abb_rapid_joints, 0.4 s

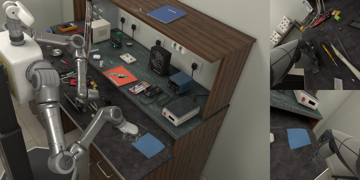R joints -20 42 2 132 9 -88 64, 388 -520 134, 0 0 -100, 69 -72 0, 8, tips 17 33 122, 19 68 124, 7 47 80, -11 44 71. L joints 79 -1 -111 97 92 -91 -157, 366 -42 15, -12 3 -99, -1 -100 -3, 3, tips 17 -37 123, 19 -65 124, 7 -48 72, -11 -45 64. Torso joints 771. Base. Camera -344 -1241 1341, 55 55 -63, 75 -65 9
T_ROB_R: MoveAbsJ [-19.8,42.5,1.8,132.2,9.0,-87.8,63.8], vmax, fine, tool0;
T_ROB_R: g_MoveTo 8.0;
T_ROB_R: Set_thumb [16.8,33.3,122.4];
T_ROB_R: Set_index [18.6,68.0,123.9];
T_ROB_R: Set_middle [7.2,47.0,80.1];
T_ROB_R: Set_ring [-10.7,43.8,71.4];
T_ROB_L: MoveAbsJ [79.0,-0.9,-110.7,96.8,91.9,-91.3,-157.1], vmax, fine, tool0;
T_ROB_L: g_MoveTo 3.1;
T_ROB_L: Set_thumb [17.4,-37.0,122.8];
T_ROB_L: Set_index [18.7,-64.7,123.8];
T_ROB_L: Set_middle [7.3,-48.0,71.9];
T_ROB_L: Set_ring [-10.7,-44.6,63.9];
Set_torso [771.3];
Set_base [0.0,0.0,0.0];

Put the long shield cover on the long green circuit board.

T_ROB_R: g_MoveTo 8.2;
T_ROB_R: Set_thumb [16.5,32.7,122.4];
T_ROB_R: Set_index [18.6,67.8,123.9];
T_ROB_R: Set_middle [7.1,47.0,80.3];
T_ROB_R: Set_ring [-10.7,43.8,71.5];
T_ROB_L: MoveAbsJ [82.0,1.1,-107.6,101.2,94.3,-93.0,-155.4], vmax, fine, tool0;
T_ROB_L: g_MoveTo 0.0;
T_ROB_L: Set_thumb [17.4,-41.7,121.2];
T_ROB_L: Set_index [19.5,-60.2,122.0];
T_ROB_L: Set_middle [7.2,-47.5,72.3];
T_ROB_L: Set_ring [-10.7,-44.2,64.3];
